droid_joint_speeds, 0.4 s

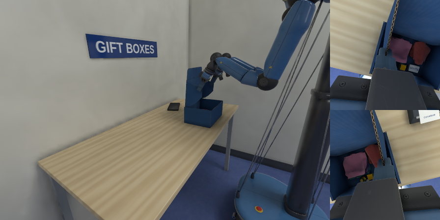R joints -14 6 112 -9 -93 19, 544 -140 269, 45 -6 -89, -14 -99 -1, 2. L joints -16 7 111 -10 -93 19, 547 122 269, 45 4 -89, 10 -99 0, 2. Torso joints 840. Base. Camera 156 1139 471, 53 -79 -31, -83 -55 -4

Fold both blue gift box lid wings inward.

[-0.04, -0.15, 0.09, -0.06, 0.19, 0.04, 0.95, -0.03, -0.15, 0.09, -0.04, 0.20, 0.04, 0.95, 0.000, 0.000, 0.000, 0.000]
